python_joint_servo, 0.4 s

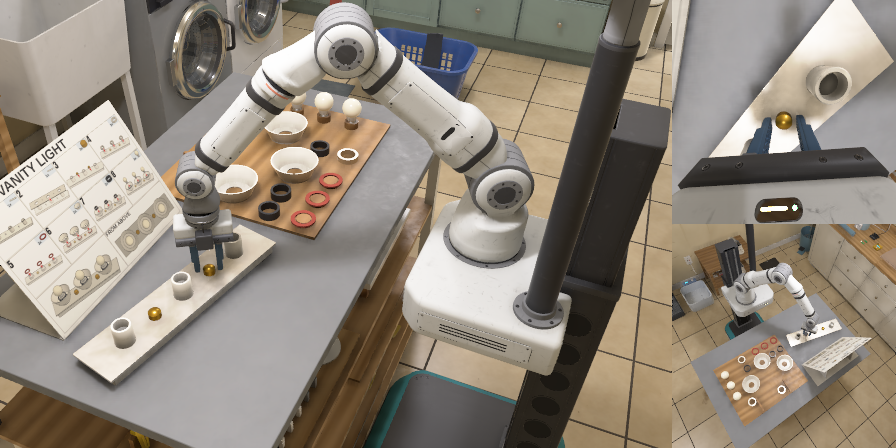R joints -26 42 99 0 39 82, 564 247 50, 0 0 -100, -83 -56 0, 34. Torso joints 552. Base. Camera -62 1081 1015, 29 -71 -64, -92 -40 2
arm.servo_j([-0.455, 0.730, 1.720, 0.000, 0.688, 1.428])
arm.gripper.move(0.034)
torso.move(0.552)
base.move(0.000, 0.000, 0.000)

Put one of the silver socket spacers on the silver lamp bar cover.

arm.servo_j([-0.449, 0.650, 1.709, -0.005, 0.788, 1.392])
arm.gripper.move(0.063)
